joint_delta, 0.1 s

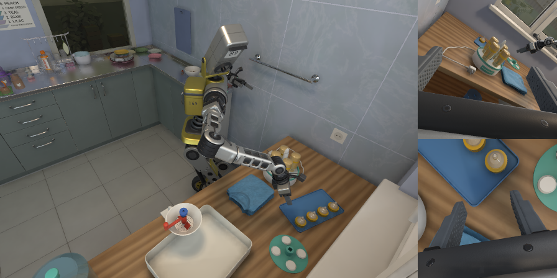R joints 30 97 -50 103 -95 43 17, 415 -505 163, 45 -1 -89, -9 -100 -3, 57. L joints -20 11 66 131 -60 97 -28, 251 307 305, 62 -78 -7, -70 -60 40, 110. Torso joints 393. Base. Camera 74 -1165 988, -4 78 -62, 100 7 3

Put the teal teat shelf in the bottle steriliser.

R493477501413497508523496 B500500500
